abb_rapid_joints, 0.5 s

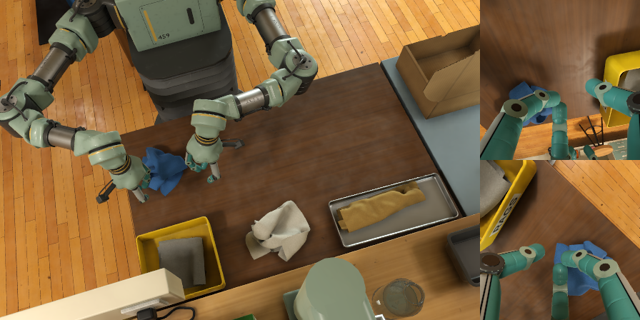R joints 95 42 -87 97 130 -112 -98, 530 -215 930, 5 5 -100, -98 -17 -6, 16, tips 0 -28 147, 8 5 147, -9 5 147. L joints 85 13 -72 89 120 -111 -49, 524 -38 933, 7 -26 -96, 94 35 -2, 23, tips 0 41 147, 8 -4 147, -7 -5 147. Torso joints 286. Base. Camera 1003 17 1953, -42 5 -91, 27 96 -7
T_ROB_R: MoveAbsJ [94.8,41.6,-86.6,96.8,130.0,-112.3,-97.5], vmax, fine, tool0;
T_ROB_R: g_MoveTo 16.2;
T_ROB_R: Set_thumb [0.0,-28.4,146.6];
T_ROB_R: Set_index [8.4,5.1,147.1];
T_ROB_R: Set_middle [-8.5,5.2,146.8];
T_ROB_L: MoveAbsJ [85.0,13.3,-72.4,89.5,120.1,-110.6,-48.7], vmax, fine, tool0;
T_ROB_L: g_MoveTo 23.0;
T_ROB_L: Set_thumb [0.0,41.3,146.6];
T_ROB_L: Set_index [7.6,-4.1,146.8];
T_ROB_L: Set_middle [-7.3,-4.6,147.1];
Set_torso [286.0];
Set_base [0.0,0.0,0.0];

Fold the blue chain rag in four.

T_ROB_R: MoveAbsJ [94.8,42.0,-87.2,94.8,128.2,-112.2,-95.8], vmax, fine, tool0;
T_ROB_R: g_MoveTo 16.1;
T_ROB_R: Set_thumb [0.0,-28.7,146.5];
T_ROB_R: Set_index [8.3,5.0,147.1];
T_ROB_R: Set_middle [-8.8,5.4,146.7];
T_ROB_L: MoveAbsJ [83.8,6.3,-72.9,69.3,136.6,-113.2,-52.2], vmax, fine, tool0;
T_ROB_L: g_MoveTo 22.1;
T_ROB_L: Set_index [7.2,-3.6,146.5];
T_ROB_L: Set_middle [-6.6,-4.4,146.9];
Set_base [0.0,-0.1,0.0];
